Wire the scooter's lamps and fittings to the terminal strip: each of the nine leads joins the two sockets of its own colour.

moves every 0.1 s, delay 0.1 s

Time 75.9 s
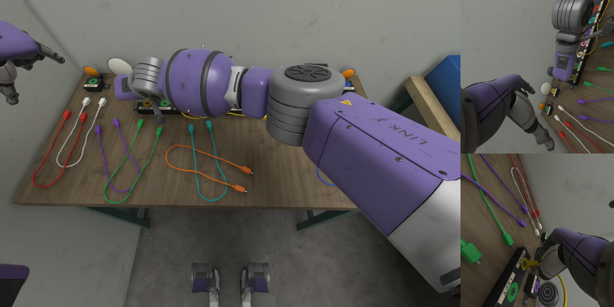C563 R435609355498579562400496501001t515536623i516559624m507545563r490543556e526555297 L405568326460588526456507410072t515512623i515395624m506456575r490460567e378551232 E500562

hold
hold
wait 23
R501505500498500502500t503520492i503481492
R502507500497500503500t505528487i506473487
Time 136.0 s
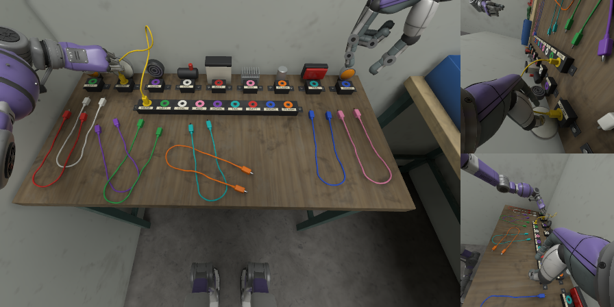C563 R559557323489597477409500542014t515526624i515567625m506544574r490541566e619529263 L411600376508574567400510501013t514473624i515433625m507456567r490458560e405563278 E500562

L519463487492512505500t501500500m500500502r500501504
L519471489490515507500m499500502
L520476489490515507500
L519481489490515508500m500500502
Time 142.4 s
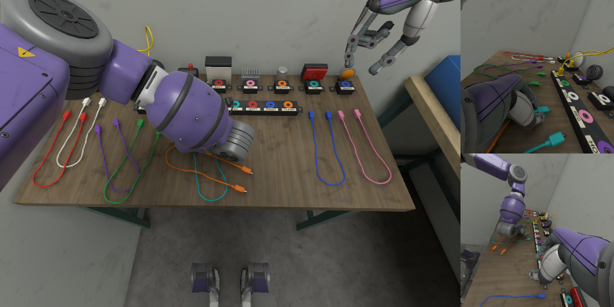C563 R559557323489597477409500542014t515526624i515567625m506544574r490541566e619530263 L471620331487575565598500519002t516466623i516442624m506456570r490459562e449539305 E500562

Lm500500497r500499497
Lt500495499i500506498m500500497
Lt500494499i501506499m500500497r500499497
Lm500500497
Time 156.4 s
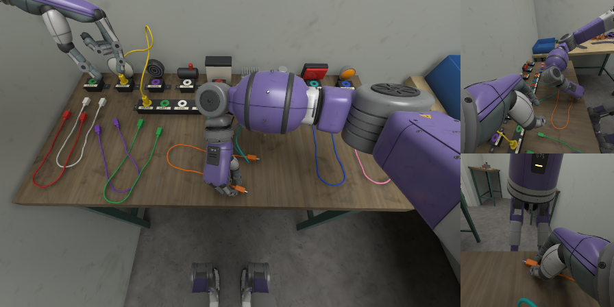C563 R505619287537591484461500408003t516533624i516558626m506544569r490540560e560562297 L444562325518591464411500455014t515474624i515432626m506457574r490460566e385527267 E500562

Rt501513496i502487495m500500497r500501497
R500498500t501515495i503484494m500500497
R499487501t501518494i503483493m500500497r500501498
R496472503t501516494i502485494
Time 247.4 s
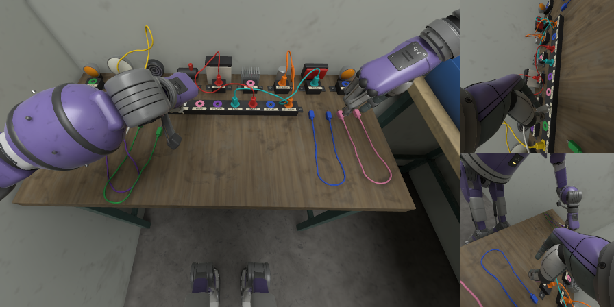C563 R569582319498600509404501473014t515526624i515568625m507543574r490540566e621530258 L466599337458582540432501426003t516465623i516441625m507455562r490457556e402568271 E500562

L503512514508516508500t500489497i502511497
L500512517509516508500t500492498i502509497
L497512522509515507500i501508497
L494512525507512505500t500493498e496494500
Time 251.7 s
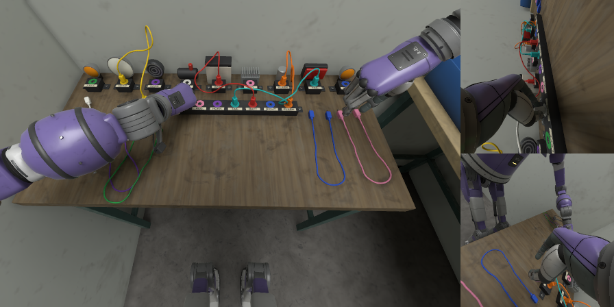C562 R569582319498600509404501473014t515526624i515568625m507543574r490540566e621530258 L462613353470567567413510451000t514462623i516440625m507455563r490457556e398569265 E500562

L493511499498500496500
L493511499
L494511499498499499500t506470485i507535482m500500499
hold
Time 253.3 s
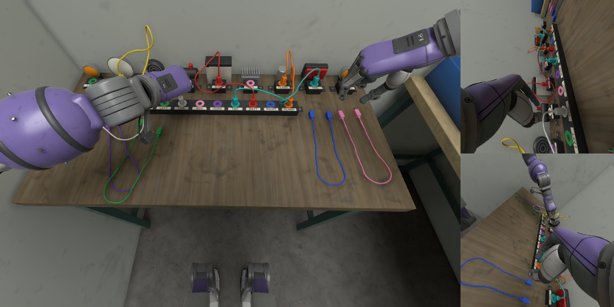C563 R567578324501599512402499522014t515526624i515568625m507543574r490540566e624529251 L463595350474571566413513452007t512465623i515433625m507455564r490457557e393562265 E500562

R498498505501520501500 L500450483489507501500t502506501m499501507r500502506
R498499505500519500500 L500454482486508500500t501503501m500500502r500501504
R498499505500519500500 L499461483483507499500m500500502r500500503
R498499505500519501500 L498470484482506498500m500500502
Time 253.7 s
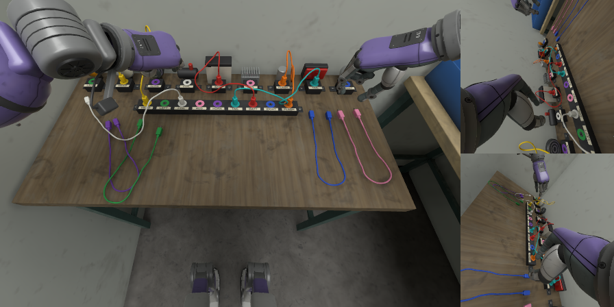C563 R566577326505599512413498549014t515526624i515568625m507543574r490540566e625529248 L464575342480581555408504460014t514473624i515432626m506457571r490460564e389546268 E500562

R498500505500519501500 L498477486482504497500
R498500504500519501500e501497499 L498482487481502496500m500500502
R498501504500519502500e499496502 L498486489481501495500m500500502
R499501504499519502500 L497489489482500494500
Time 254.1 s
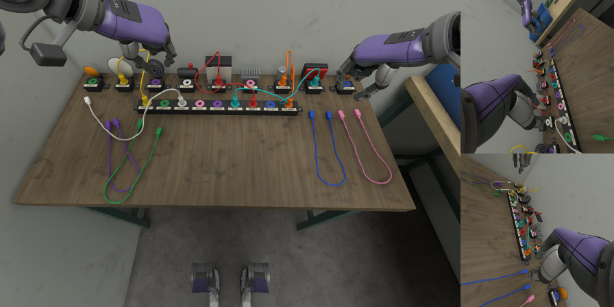C563 R566577328506599510430497571014t515526624i515568625m507543574r490540566e625528248 L463566335486594533407499465014t514473624i515432626m507457573r490460566e388539270 E500562

R498501504499519502500 L498491490482499494500
R498501504499519502500 L498492491482498494500
R499502504499520502500 L498493491482497493500
R499502504499519502500 L497494491483497493500
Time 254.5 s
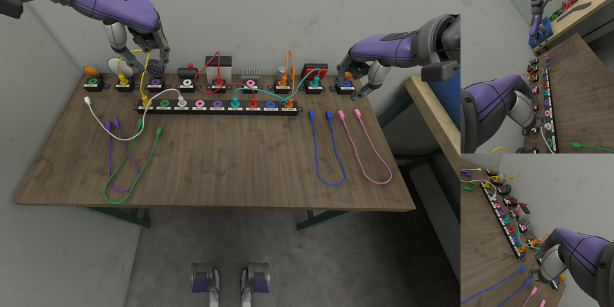C563 R565577330506600507453496588014t515526624i515568625m507543574r490540566e624528249 L462563329495600506407498463014t514473624i515432626m507457574r490460566e390537273 E500562

R498502504500519503500 L497493491484497492500
R499503504500520503500 L497492492484496492500
R499504503499519503500 L497492493487497494500
R499503503499519504500 L498492495491498495500
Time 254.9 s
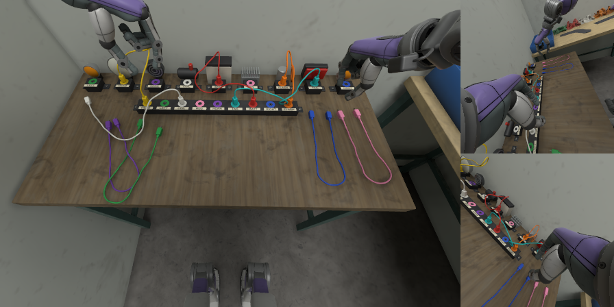C563 R565578331503600505480496598014t515526624i515568625m507543574r490540566e623528253 L461559325507598483409499459014t514473624i515432626m507457574r490460566e390537273 E500562

R499503503500519504500 L499494497495498497500
R499504503500518504500 L500498499498499499500
R499505503500519505500
R499505503501519505500e495500511
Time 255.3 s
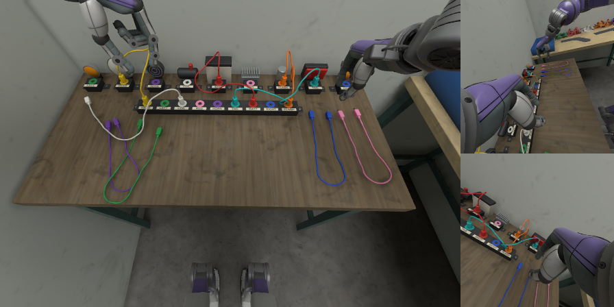C563 R564580333498600504508496600014t515526624i515568625m507543574r490540566e622530257 L461557323511597477410500457014t514473624i515432626m507457574r490460566e390537273 E500562

R499505502501518505500
R499504502501518505500
R500505502502519505500
R499506503502519505500
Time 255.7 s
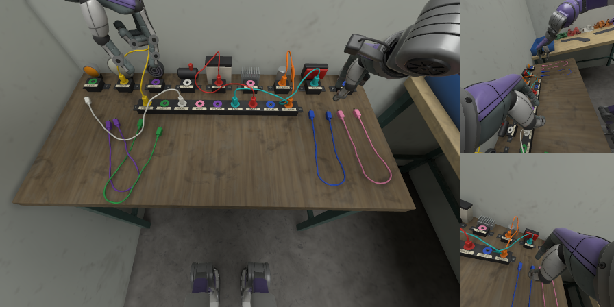C563 R563582334492599507535496593014t515526624i515568625m507543574r490540566e620530261 L461557323511597477409500458014t514473624i515432626m507457574r490460566e390537273 E500562

R499507502503518506500
R499507502503517506500
R500507501504518505500
R499507502504518505500
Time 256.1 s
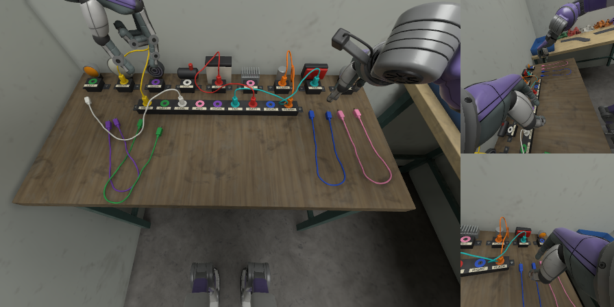C563 R563585335486598514559496580014t515526624i515568625m507543574r490540566e618533265 L461557323511597477409500458014t514473624i515432626m507457574r490460566e390537273 E500562

R499508501505518506500e493505510
R499508501505518506500e494505509
R499509501506517505500e494507509
R499510501506517505500
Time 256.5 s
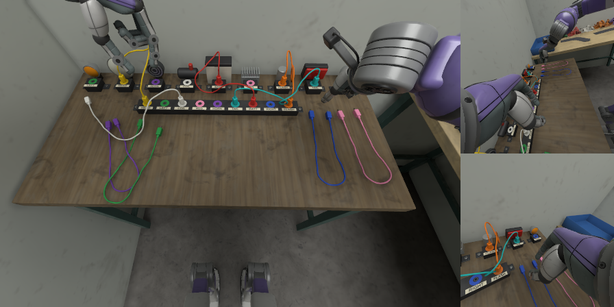C563 R562588336484595526579497561014t515526624i515568625m507543574r490540566e615535269 L461557323511597477409500458014t514473624i515432626m507457574r490460566e390537273 E500562

R499510501507517505500
R498510500508517504500
R499511500508517504500
R499512501508517504500
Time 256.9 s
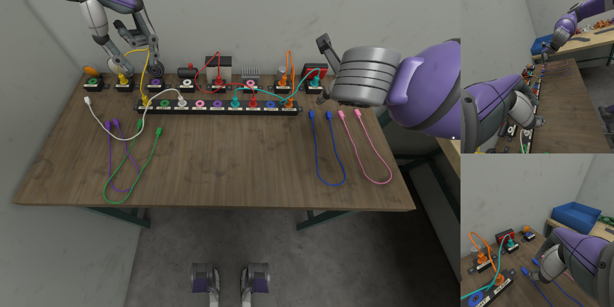C563 R562592337485591540592497539014t515526624i515568625m507543574r490540566e612540273 L461557323511597477409500458014t514473624i515432626m507457574r490460566e390537273 E500562

R498513501509517503500
R498515500509517503500
R498516500510516502500e486515510
R498517501510516502500e485517509
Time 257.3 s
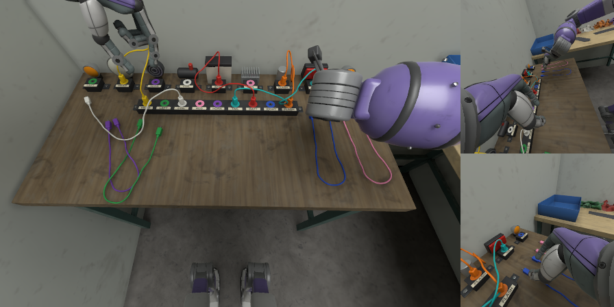C563 R562598337493584554599499515014t515526624i515568625m507543574r490540566e607547277 L461557323511597477409500458014t514473624i515432626m507457574r490460566e390537273 E500562

R497520502510515501500e483530504
R497525502509514501500e482544495
R499528502506509500500e485539491
R501529502e491525492
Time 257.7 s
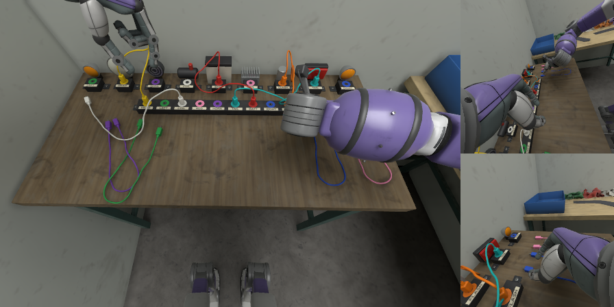C563 R561607339504576565600500494014t515526624i515568625m507543574r490540566e600559278 L461557323511597477409500458014t514473624i515432626m507457574r490460566e390537273 E500562

R501518501e496511495 Le499496499
R500506500
hold
hold
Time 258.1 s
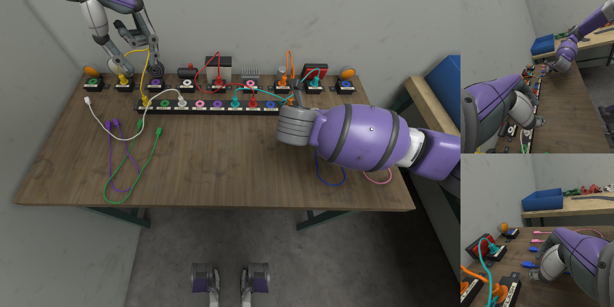C563 R561613339505575566600500493014t515526624i515568625m507543574r490540566e597566276 L461557323511597477409500458014t514473624i515432626m507457574r490460566e390536273 E500562

hold
hold
R503503505e501504497
R507507510500499500500e501508493
R508510511e500510492
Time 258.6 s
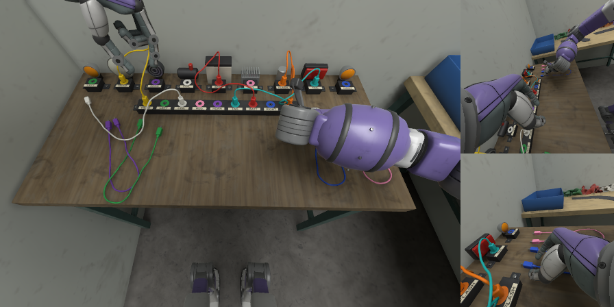C563 R562614341505575566600500493014t515526624i515568625m507543574r490540566e597566276 L461557323511597477409500458014t514473624i515432626m507457574r490460566e390536273 E500562

R507511509t500502500i500498500e499510492
R504511507i501498500e497509494
R502509504t500508498i501492498m500500499r500501498e498507495
R501505502t500501500i500499500m499500500r500501500e499504497
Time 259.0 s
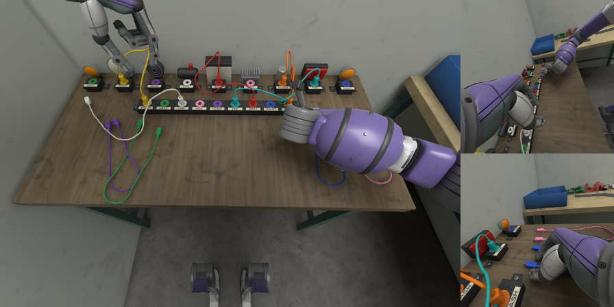C563 R565618344504575566600500494012t515528624i515566625m507543574r490540566e596571273 L461557323511597477409500458014t514473624i515432626m507457574r490460566e390536273 E500562

Rt501506499i501494499m500500499r500500499e500502498
R500500500t500497501i500502501m500500501r500500501
Rt500502500i500499500
Rt500507498i500493498m500500498r500500498
Rt500503501i500498501m500501500r500500501
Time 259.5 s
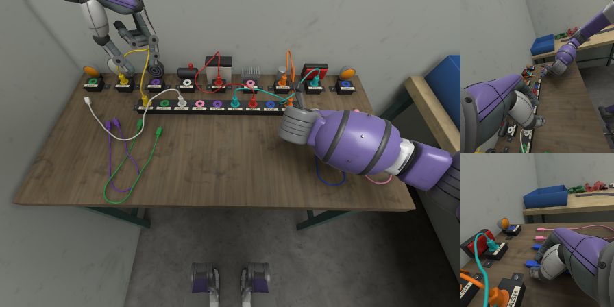C563 R565619345504575566600500494007t515531624i516563625m507543574r490540566e596572272 L461557323511597477409500458014t514473624i515432626m507457574r490460566e390536273 E500562

Rt500499501i500502501r500500501
Rt500503499i500497499m500500501r500500501
Rt501515495i502486495m500500497r500500497
Rt502520493i503481493
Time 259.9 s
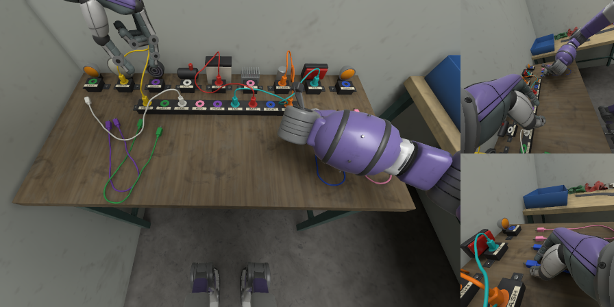C563 R565619344504575566600500494004t515534624i516561625m507544574r490540566e596572272 L461557323511597477409500458014t514473624i515432626m507457574r490460566e390536273 E500562

Rm500500497r500500497
Rm500500497r500500497
Rt502517494m500500497
Rm500500497r500500497
Rm500500497r500501497
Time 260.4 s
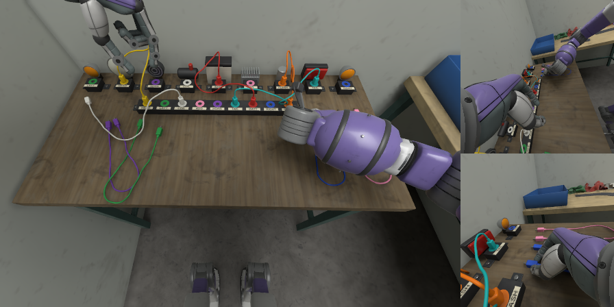C563 R565619345504575566600500494001t515536624i516559624m507544568r490540561e596572272 L461557323511597477409500458014t514473624i515432626m507457574r490460566e390536273 E500562

hold
R500498500500499500500m500500497r500501497
R501490500498498500500e504499498
R501481501496496499500e506497497
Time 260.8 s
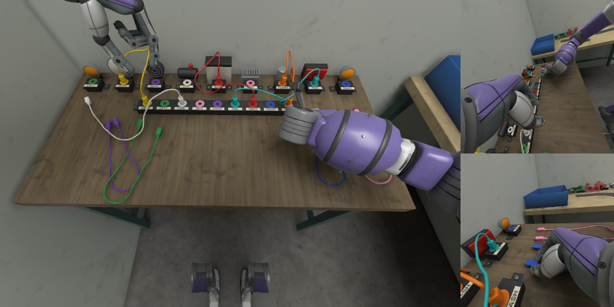C563 R565619344504575566600500495001t515536624i516559624m507544565r490542557e596572272 L461557323511597477409500458014t514473624i515432626m507457574r490460566e390536273 E500562

R501476501492491498500m500501498r500501499e509491499
R502475501489488497500e512484501
R502476501487487497500e512481503
R501478502487487496500e510480505
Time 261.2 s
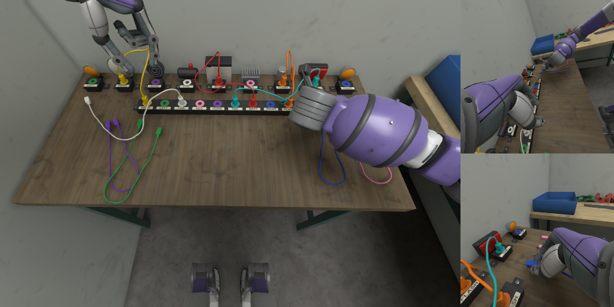C563 R565609344498583556600497508001t515536624i516559624m507545563r490543556e600568271 L461557323511597477409500458014t514473624i515432626m507457574r490460566e390536273 E500562

R500480502488487495500e509478507
R499480501488486495500
R499480501488486495500
R498481501488486494500
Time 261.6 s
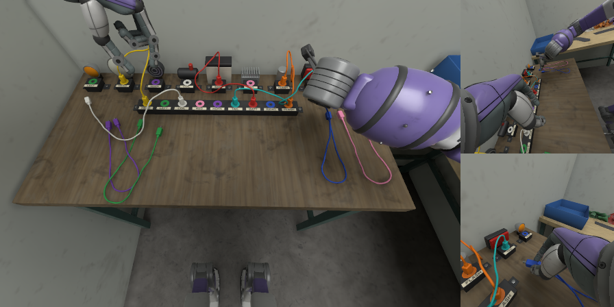C563 R565601344495592539595493529001t515536624i516559624m507545562r490543556e604560274 L461557323511597477409500458014t514473624i515432626m507457574r490460566e390536273 E500562

R497483501489486493500
R496485501489487493500
R496485501489487493500
R495486501490486493500
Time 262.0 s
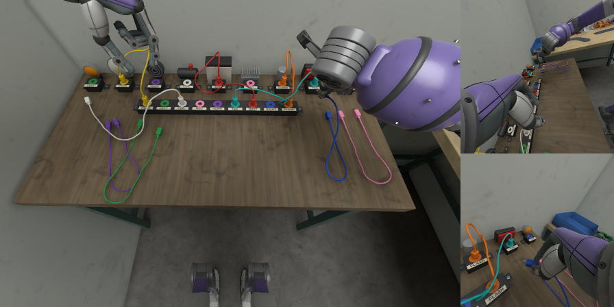C563 R564594344498598522587490549001t515536624i516559624m507545562r490543556e604554277 L461557323511597477409500458014t514473624i515432626m507457574r490460566e390536273 E500562

R494487501490486492500
R494489501490487492500
R493490501490487492500e495488510
R492491501491486491500e495488510
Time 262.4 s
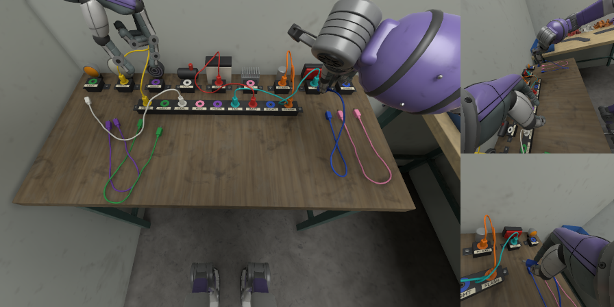C563 R562588344507599508574490567001t515536624i516559624m507545562r490543556e603550280 L461557323511597477409500458014t514473624i515432626m507457574r490460566e390536273 E500562

R491492501492485490500
R490494500492486490500
R489495500492486490500
R489496501493486490500
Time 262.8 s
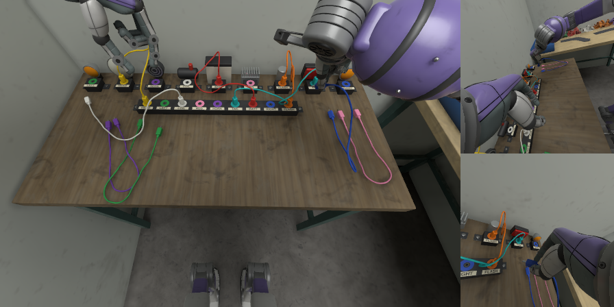C563 R558585344521598498556489582001t515536624i516559624m507545562r490543556e600546285 L461557323511597477409500458014t514473624i515432626m507457574r490460566e390536273 E500562

R488498501493486490500
R487499501493486490500
R485501501494486490500
R484503501495486489500
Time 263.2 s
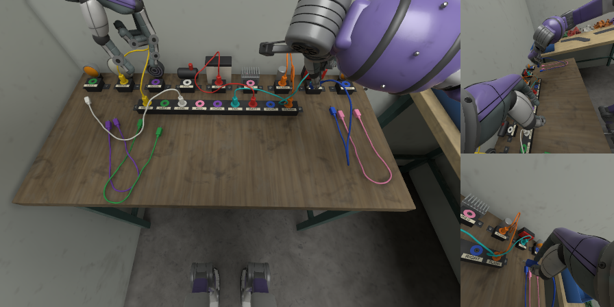C563 R554584344536593494536492593001t515536624i516559624m507545562r490543556e595544289 L461557323511597477409500458014t514473624i515432626m507457574r490460566e390536273 E500562

R484505501496486489500e487496510
R483507501496486489500e486496510
R481510502496485489500
R479512503496485489500
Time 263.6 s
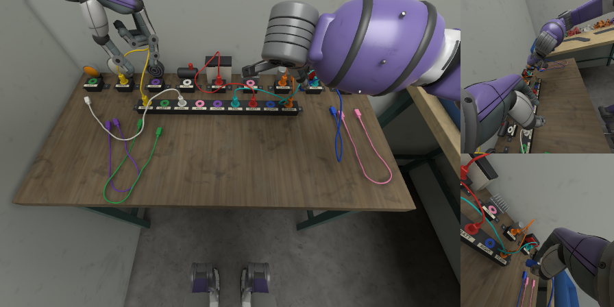C563 R547586344552585498514494599001t515536624i516559624m507545562r490543556e589542293 L461557323511597477409500458014t514473624i515432626m507457574r490460566e390536273 E500562

R478515503497486489500
R478517504498486489500
R481518505498487490500
R484517506499490492500
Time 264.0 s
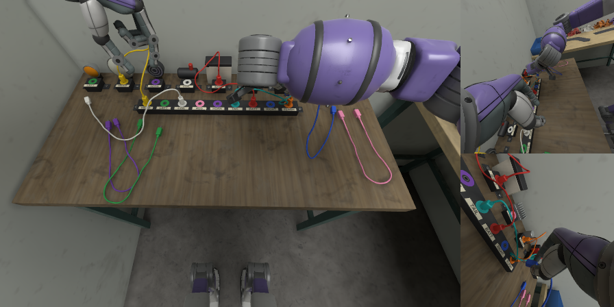C563 R538593346566575507492497600001t515536624i516559624m507545562r490543556e581544297 L461557323511597477409500458014t514473624i515432626m507457574r490460566e390536273 E500562

R488513506499492495500
R490511505499494496500
R493510505500495497500
R493510505500496497500e492500503
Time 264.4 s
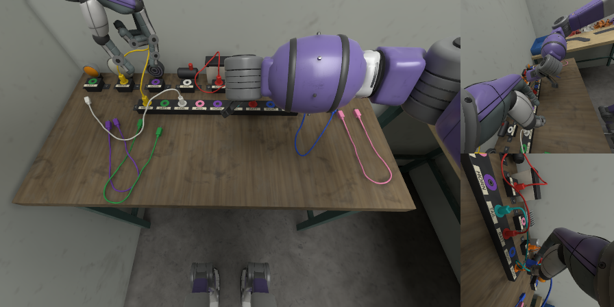C563 R533598349571569513481500598001t515536624i516559624m507545562r490543556e575546299 L461557323511597477409500458014t514473624i515432626m507457574r490460566e390536273 E500562

R494510506500496497500
R495510507500496497500
R496511508
R497510509
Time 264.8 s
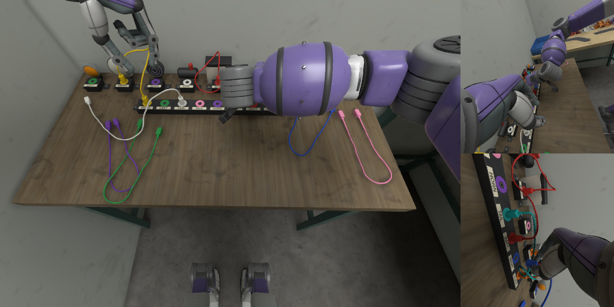C563 R531602352573566517476501597001t515536624i516559624m507545562r490543556e572547300 L461557323511597477409500458014t514473624i515432626m507457574r490460566e390536273 E500562

R498506506
hold
hold
hold
hold
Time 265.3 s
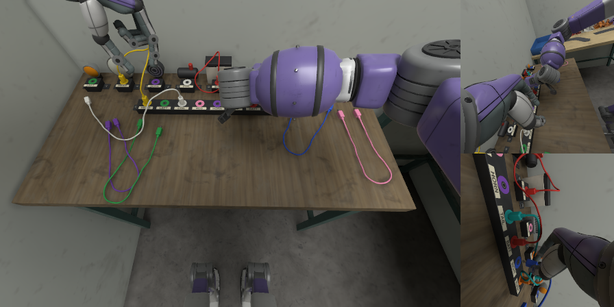C563 R530605354573566518476501597001t515536624i516559624m507545562r490543556e570548300 L461557323511597477409500458014t514473624i515432626m507457574r490460566e390536273 E500562

hold
R501502500501500498500
R502504500503500496500
R503506500504500495500
R503506500503500495500
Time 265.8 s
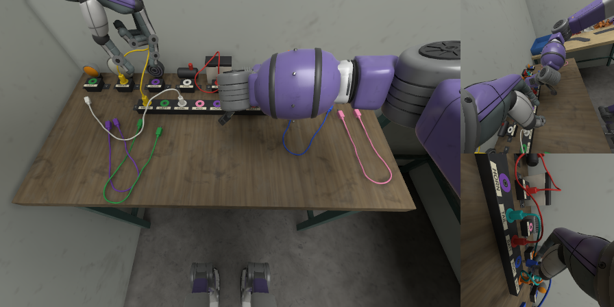C563 R531605354574564519476500597001t515536624i516559624m507545562r490543556e569549300 L461557323511597477409500458014t514473624i515432626m507457574r490460566e390536273 E500562

R502505500502500497500
R501504500
R501505500
R500505500
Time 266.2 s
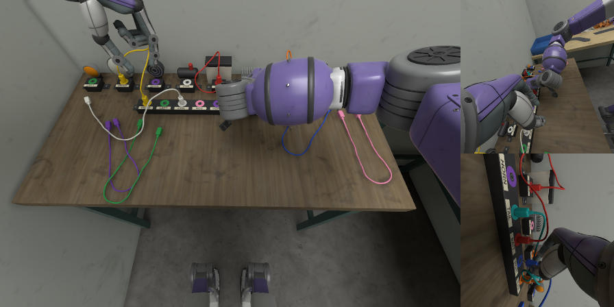C563 R532607354577560521476497597001t515536624i516559624m507545562r490543556e568550300 L461557323511597477409500458014t514473624i515432626m507457574r490460566e390536273 E500562

R498505499502500502500
R497504497503500504500
R498503498
hold
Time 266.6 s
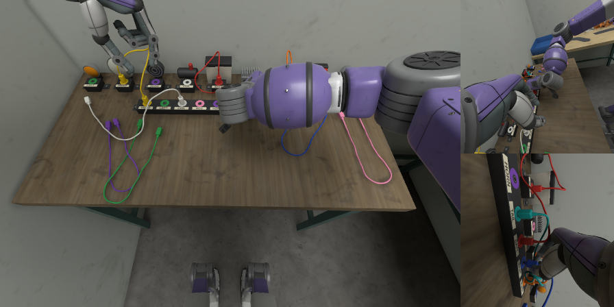C563 R531609354576561523476494597001t514536624i516559624m507545562r490543556e568552300 L461557323511597477409500458014t514473624i515432626m507457574r490460566e390536273 E500562

R499502499500500501500
R500502499
hold
hold
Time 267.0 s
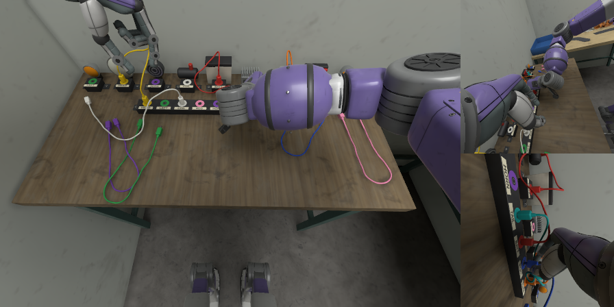C563 R531609354575562523476493597001t514536624i516559624m507545562r490543556e568552299 L461557323511597477409500458014t514473624i515432626m507457574r490460566e390536273 E500562

hold
R499502499t504527488i505474488m500500501
Rt505532484i506469484 L500500500
R499504498501499501500t505533483i506468483
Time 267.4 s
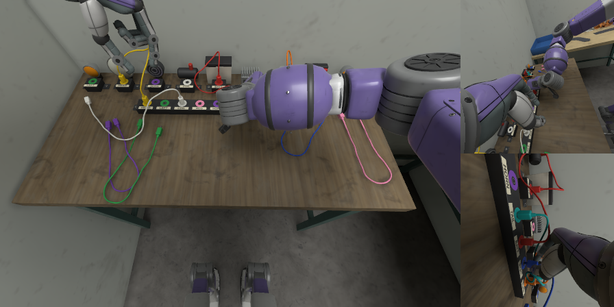C563 R531609354575562523476493597001t514537623i516559624m507545563r490543556e568552299 L461557323511597477409500458014t514473624i515432626m507457574r490460566e390536273 E500562

R500506498502499503500
R501507497503500504500i506468483m500500499
R502508497503500504500
R502509496502500504500
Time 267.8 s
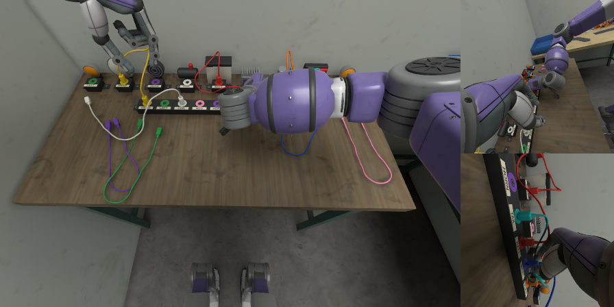C563 R531610354572564526476488596000t512538623i516560625m507545563r490543556e569553299 L461557323511597477409500458014t514473624i515432626m507457574r490460566e390536273 E500562

R503510495502500504500
R504511494502500504500
R504512494501500504500
R504509496e504501498
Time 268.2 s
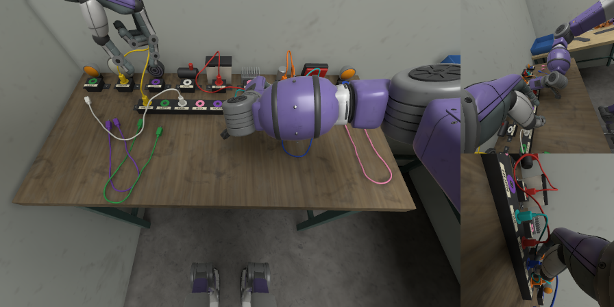C563 R531612353568567530476481595000t510539622i516561625m507545562r490543556e572555297 L461557323511597477409500458014t514473624i515432626m507457574r490460566e390536273 E500562

R504507496499500501500e502499499
hold
hold
hold
R501502498 L496499510500499500500
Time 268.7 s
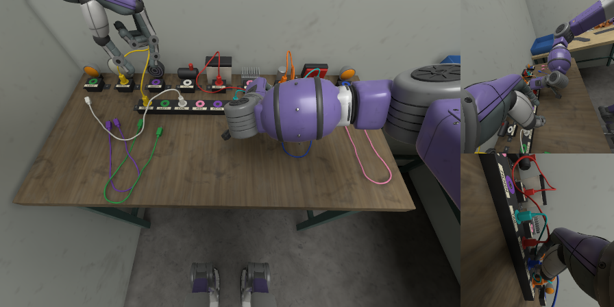C563 R531612353566568531476480595000t510540622i516561625m507545562r490543556e573555297 L461558323511597477409500458014t514473624i515432626m507457574r490460566e390536273 E500562

R500497499t509529485i506466482 L491498521500496500500
R499497499t508521491i505473488m499500502r500499502 L489498524500490500500
R499496498t505505499i501489497m499499508r500498506 L489498520500485499500
R498486497t504489502i499505500m500499507r500498508 L489498516500482499500
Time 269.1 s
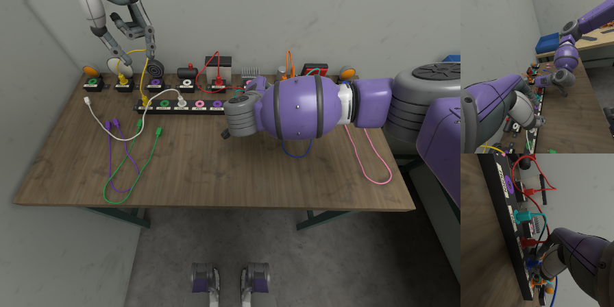C563 R530612352567568530477481595000t511539622i516561625m507545563r490542556e572554297 L458557330512597477413500451014t514473624i515432626m507457574r490460566e391536274 E500562

R497472496t504487502i499507501m500499509r500500507 L489499515500481499500
R497458494499500501500t502486501i499507500r500500505e508479505 L489500515500480500500
R498451493498498504500t501494500i500504500e514473503 L489501516500480500500
R501452491495496508500t500499500i500500499e524471498 L489501515500481499500
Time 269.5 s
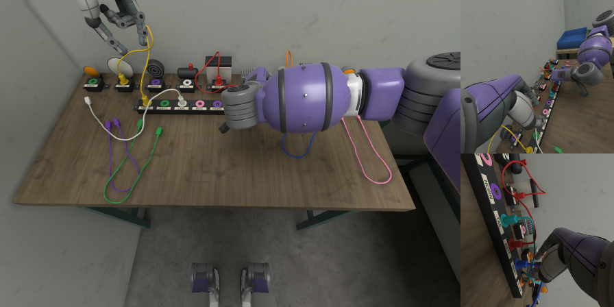C562 R530601351566569530477482595014t515527624i515567626m506543573r490541565e574549299 L454556337519596481430500429014t514473624i515432626m507457574r490460566e389535272 E500562

R505455490492494512500i500499500 L489500514500481499500
R508462490491492514500 L488502513500481499500
R510468491491492514500 L489501512501481499500
R511473491490492514500t500501500 L488502512500481499500
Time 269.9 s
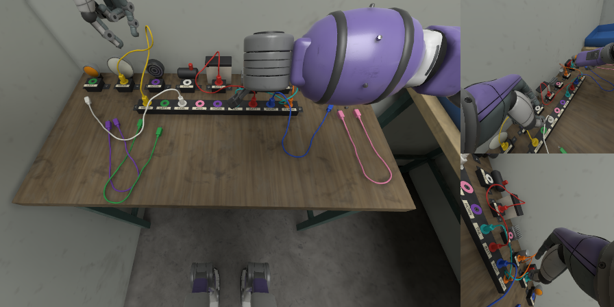C563 R531583347552581528471487595015t515525624i515567625m506543574r490541566e587538295 L449557344525596487452501412014t514473624i515432626m507457574r490460566e387534269 E500562

R512477490490491513500 L488502512500481499500
R513479490491491513500 L488503511500481499500
R513482490491491513500 L489503510500481499500e497496496
R514485491490490512500 L488503510500481499500
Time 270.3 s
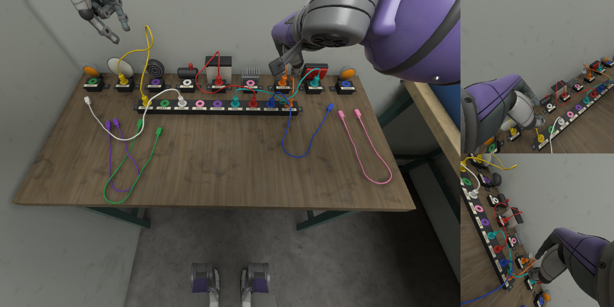C563 R535572342531593521460493591014t515526624i515567625m506543574r490541566e601533286 L444558349530595495479501402014t514473624i515432626m507457574r490460566e386534267 E500562

R516486490490489512500 L487503510501481499500
R516488490490489511500 L487504509501481499500
R517489489489488511500 L487505509500480498500
R516491489490488510500 L487505508500481498500
